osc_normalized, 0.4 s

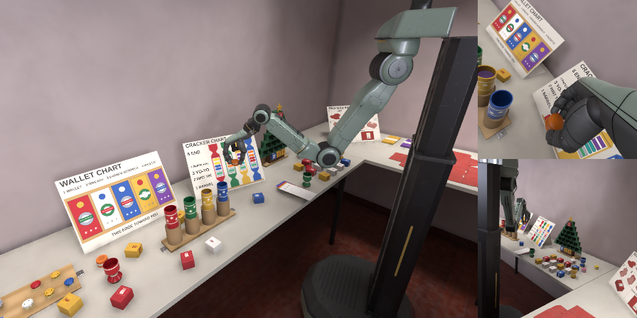R 626 252 229, 0 -1 -100, 99 11 0, 31, tips 19 30 148, 30 79 150, 8 80 150, -13 52 68. Base. Camera 58 1152 727, 47 -78 -42, -86 -51 -2

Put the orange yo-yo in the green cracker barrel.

[0.134, 0.580, 0.002, -0.010, 0.008, 0.129, 0.72, 0.000, 0.000, 0.000, 0.000, 0.000, 0.000, 0.000, 0.000, 0.000, 0.000, 0.000, 0.000, 0.000, 0.000, 0.000]
